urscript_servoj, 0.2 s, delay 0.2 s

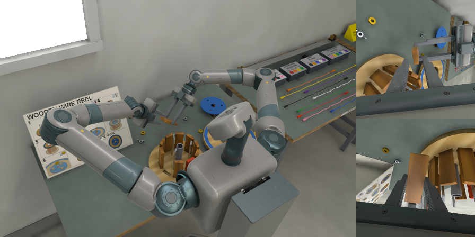R joints 94 46 -99 101 -51 58 -63, 570 -95 1001, -17 67 -72, -97 -25 0, 41. L joints 117 34 -118 122 95 -24 100, 549 -23 1062, 18 -68 -71, 18 -69 70, 35. Torso joints 698. Base. Camera -363 559 2115, 57 -43 -69, -54 -84 8
servoj([1.6385, 0.7945, -1.7315, 1.7646, -0.8838, 1.0071, -1.0989]) # right
rq_move(173) # right
servoj([2.0342, 0.5997, -2.0659, 2.1245, 1.6575, -0.4195, 1.7480]) # left
rq_move(186) # left
set_torso([0.698])
set_base([0.000, 0.000, 0.0000])

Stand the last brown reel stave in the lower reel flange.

servoj([1.6251, 0.8012, -1.7199, 1.7762, -0.8681, 0.9948, -1.1040]) # right
rq_move(196) # right
servoj([2.0338, 0.5991, -2.0672, 2.1252, 1.6492, -0.4147, 1.7589]) # left
set_base([0.000, 0.000, 0.0002])
